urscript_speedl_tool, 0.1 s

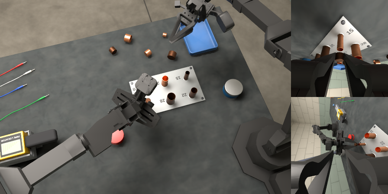R 80 632 417, -59 33 -73, 11 93 34, 24. L 6 785 283, 37 78 51, -81 0 59, 16. Camera 859, 0 93 36, 100 0 0

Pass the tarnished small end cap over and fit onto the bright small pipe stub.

speedl(in_tool([0.000, 0.000, 0.000, 0.00, 0.00, 0.00]), a=5) # right
rq_move(161) # right
speedl(in_tool([0.005, 0.004, 0.010, 0.00, 0.00, 0.00]), a=5) # left
rq_move(233) # left
